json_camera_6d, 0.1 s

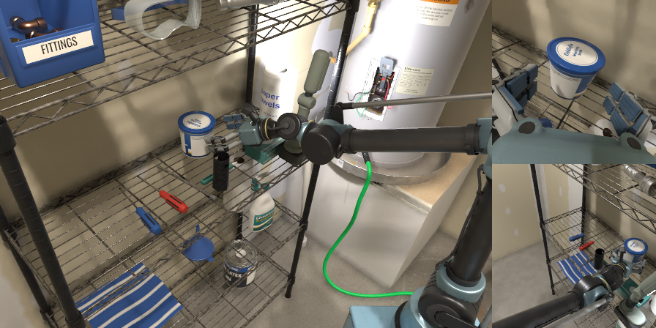R -89 -95 1231, -87 3 49, 39 -57 73, 120. Camera 802, 6 -77 -64
{"arm": {"position": [-0.089, -0.095, 1.231], "rotation": [-0.298, -0.822, -0.485, 0.388, -0.568, 0.726], "gripper": 0.120}}

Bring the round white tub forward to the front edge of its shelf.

{"arm": {"position": [-0.122, -0.089, 1.248], "rotation": [-0.301, -0.821, -0.485, 0.394, -0.570, 0.721], "gripper": 0.120}}
